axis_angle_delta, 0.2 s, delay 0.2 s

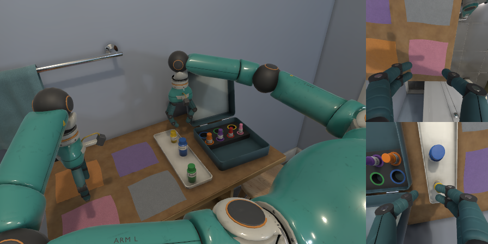R 621 14 102, 0 1 -100, 25 97 1, 34, tips 0 -26 145, 12 25 147, -12 25 147. L 472 419 140, 0 1 -100, -99 11 0, 59, tips 0 39 145, 12 -38 147, -12 -38 146. Camera -40 427 593, 71 -45 -54, -56 -83 -5

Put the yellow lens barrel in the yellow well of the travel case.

right position: 1.6 2.8 -0.3; rotation: -0.84 -0.13 -0.52 1.0; gripper: 3.4; thumb: 0.0 0.0 0.0; index: 0.0 0.0 0.0; middle: 0.0 0.0 0.0
left position: 0.0 0.0 0.0; gripper: 6.0; thumb: 0.0 0.0 0.0; index: 0.0 0.0 0.0; middle: 0.0 0.0 0.0
